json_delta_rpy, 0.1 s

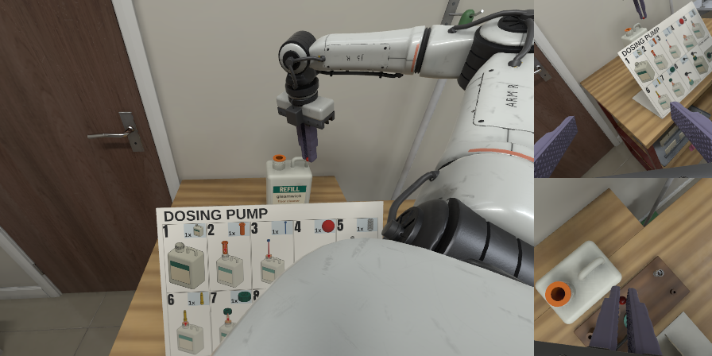R 315 -604 243, -8 -26 -96, -97 25 1, 10. L 426 120 348, 12 -87 -48, -98 -3 -21, 128. Head -58 35. Camera 117 -75 560, 43 -69 -58, -85 -53 0

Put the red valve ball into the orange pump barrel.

{"right": {"position": {"x": 19.2, "y": -3.7, "z": 5.4}, "rotation": {"roll": 0.3, "pitch": 0.0, "yaw": 3.2}, "grip": 0.06}}
